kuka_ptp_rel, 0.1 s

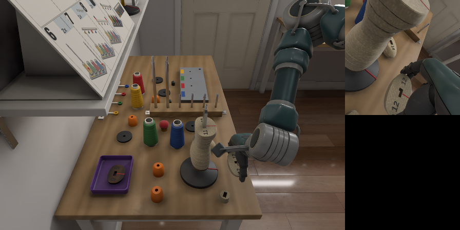R joints 85 60 -125 128 -132 97 -25, 358 -292 74, -5 -2 -100, 22 -98 1, 83, tips 15 -1 125, 24 98 126, 6 96 125, -9 41 58, -21 41 53. Torso joints 736. Base. Camera 475 139 591, 13 -76 -63, -99 -16 -1

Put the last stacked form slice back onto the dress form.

PTP_REL {A1 4.19, A2 1.09, A3 0.02, A4 1.71, A5 2.95, A6 1.54, A7 -1.53}
GRIP(68.0)
SET_torso({t1 -0.9})
